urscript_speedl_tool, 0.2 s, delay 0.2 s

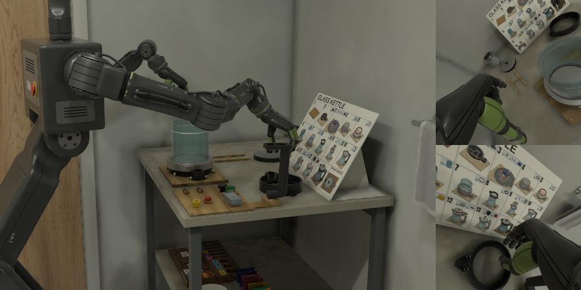R 207 496 1951, 5 100 7, 100 -4 -7, 23, tips 15 28 124, 21 65 125, 4 66 125, -13 67 122, -28 69 109. L -151 408 2262, -2 100 1, -99 -2 -12, 72, tips 16 12 123, 15 -105 124, 6 -44 74, -10 -40 66, -21 -39 59. Base. Camera 623, 0 24 97, 100 0 0

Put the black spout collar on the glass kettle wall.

speedl(in_tool([-0.017, 0.080, 0.111, -0.04, -0.07, 0.09]), a=5) # right
rq_move(192) # right
set_thumb([0.000, 0.000, 0.000]) # right
set_index([0.000, 0.000, 0.000]) # right
set_middle([0.000, 0.000, 0.000]) # right
set_ring([0.000, 0.000, 0.000]) # right
set_little([0.000, 0.000, 0.000]) # right
speedl(in_tool([0.000, 0.000, 0.000, 0.00, 0.00, 0.00]), a=5) # left
rq_move(65) # left
set_thumb([0.000, 0.000, 0.000]) # left
set_index([0.000, 0.000, 0.000]) # left
set_middle([0.000, 0.000, 0.000]) # left
set_ring([0.000, 0.000, 0.000]) # left
set_little([0.000, 0.000, 0.000]) # left
set_base([0.000, 0.000, 0.00])
